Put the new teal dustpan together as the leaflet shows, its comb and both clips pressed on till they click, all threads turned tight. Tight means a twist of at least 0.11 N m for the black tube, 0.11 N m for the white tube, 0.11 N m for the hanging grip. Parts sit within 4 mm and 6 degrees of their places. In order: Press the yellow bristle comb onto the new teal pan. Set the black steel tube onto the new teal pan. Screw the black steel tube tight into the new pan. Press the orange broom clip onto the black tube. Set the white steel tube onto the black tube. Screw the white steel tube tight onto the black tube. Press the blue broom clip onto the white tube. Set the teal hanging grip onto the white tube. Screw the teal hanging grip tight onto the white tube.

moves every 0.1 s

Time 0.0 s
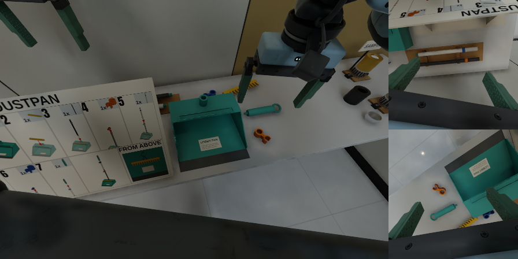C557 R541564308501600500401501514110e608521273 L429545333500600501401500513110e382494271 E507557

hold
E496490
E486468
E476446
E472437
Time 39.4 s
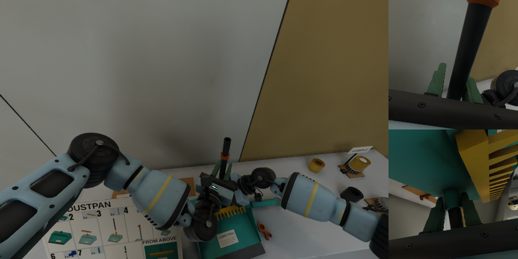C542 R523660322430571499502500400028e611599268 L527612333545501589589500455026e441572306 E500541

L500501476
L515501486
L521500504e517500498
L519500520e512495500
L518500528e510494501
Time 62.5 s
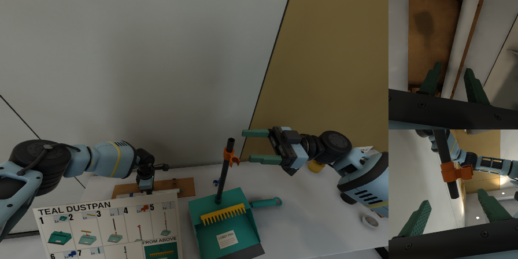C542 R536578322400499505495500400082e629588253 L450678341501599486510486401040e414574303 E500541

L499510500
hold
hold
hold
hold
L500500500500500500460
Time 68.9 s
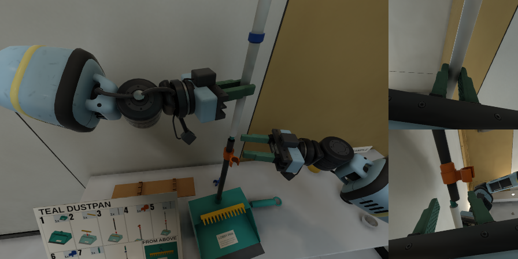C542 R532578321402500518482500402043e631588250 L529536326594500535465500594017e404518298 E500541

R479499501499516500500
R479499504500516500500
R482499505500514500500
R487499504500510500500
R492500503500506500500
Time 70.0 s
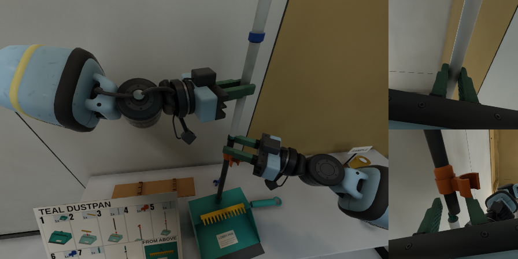C542 R522578324409500542458500409040e633582253 L529535326594500535465500594017e404518298 E500541

L499496498
L498499496
hold
L499501498
L500503498
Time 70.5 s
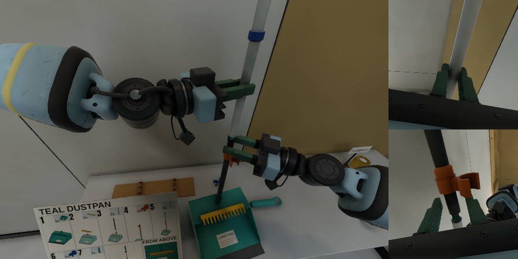C542 R522578324409500542458500409040e633582253 L529535325594500535465500594017e403518297 E500541

L500505499
L500506500
L500506500
L500503500
L500501500
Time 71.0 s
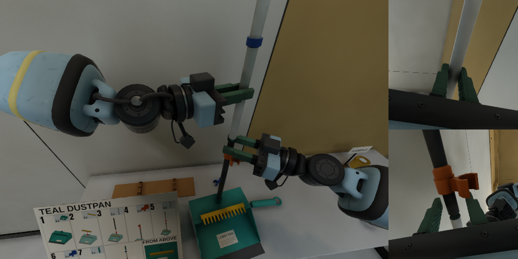C542 R522578324409500542458500409040e633582253 L529537325594500535465500594017e403520298 E500541

hold
hold
R500500501500500500460 L500500500500500501510
R501500502 L500500500500500501508
L501500500500500500500
hold
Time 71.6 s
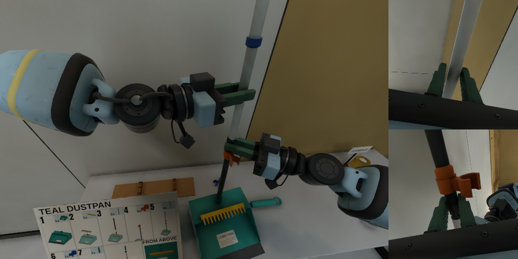C542 R523578324409500542458500409018e633582253 L529537325594500535465500594025e403519298 E500541

L500500501
L500499500
L500501494e502494498
L503503490
L514502497
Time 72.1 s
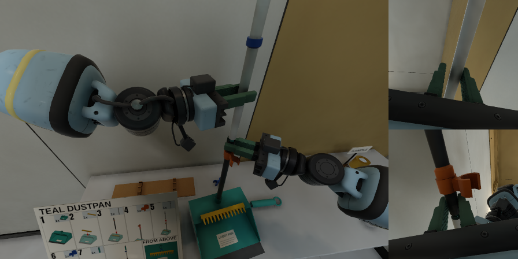C542 R523578324409500542458500409018e633582253 L529537323593500535465499593026e404518297 E500541

R500500502 L527503504499501501500
L534502509
L533501510e531500511
L518501514e517504507
L500500516e500508503
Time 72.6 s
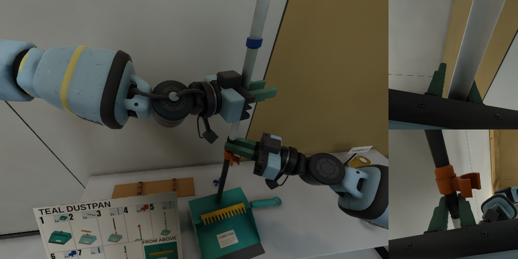C542 R523578324409500542458500409018e632582253 L541538330594501534466500594025e416518302 E500541

L482499509e483506497
L472501497
R500500497501500500500 L467500491
L469499489
L483499485
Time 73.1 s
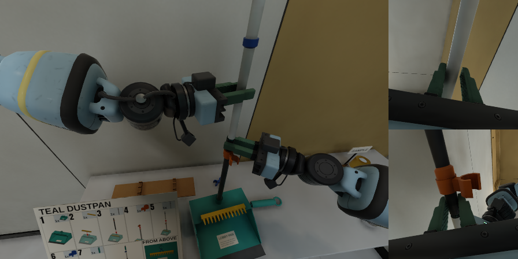C542 R523578325410500543457500410018e633581254 L528538326594501535465500594025e404520298 E500541

L500499482
L517500491e518490504
R501500501499501500500 L528501503e529493509
L534501508
L532500510
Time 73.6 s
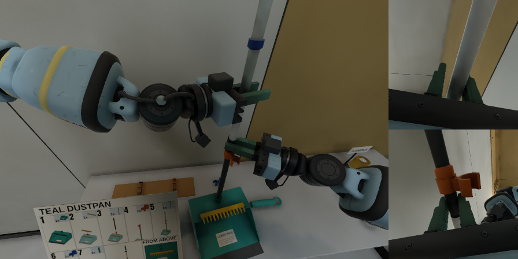C542 R523577324410499543457500410018e633581253 L539538327594501535465500594026e412517300 E500541

L518501515
L500501517
R499499501500501500500 L483500509
L472500497e473500491
R500500498 L466500491e467498487
